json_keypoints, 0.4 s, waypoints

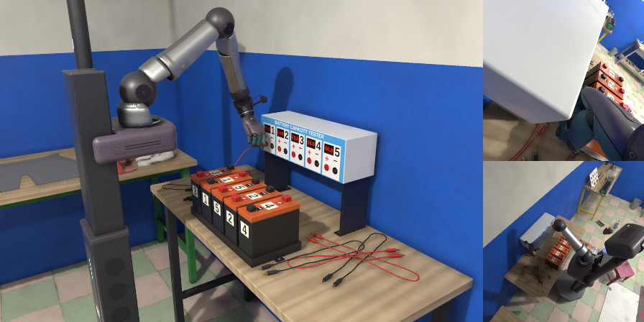R 551 74 1042, 7 17 -98, 1 -99 -17, 0, tips 18 36 105, 19 56 107, 7 45 62, -10 43 56, -22 42 50. Base. Camera -305 -1214 1502, 49 81 -32, 85 -52 -2
{"arm": {"points": [542.4, 53.4, 1159.5, 550.5, 83.9, 1043.3, 550.6, 64.2, 1039.9], "thumb": [17.9, 36.5, 104.8], "index": [19.0, 55.9, 107.1], "middle": [6.7, 45.3, 62.4], "ring": [-10.2, 42.9, 56.1], "little": [-22.0, 42.0, 50.5]}, "base": [0.0, 0.0, 0.000]}

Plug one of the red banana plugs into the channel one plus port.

{"arm": {"points": [548.7, 55.6, 1160.5, 556.5, 86.0, 1044.3, 556.7, 66.3, 1040.8], "thumb": [22.1, 57.7, 92.7], "index": [23.8, 34.0, 89.1], "middle": [6.7, 45.4, 62.3], "ring": [-10.5, 42.4, 56.0], "little": [-21.6, 42.0, 50.4]}, "base": [-0.1, 0.2, 0.000]}
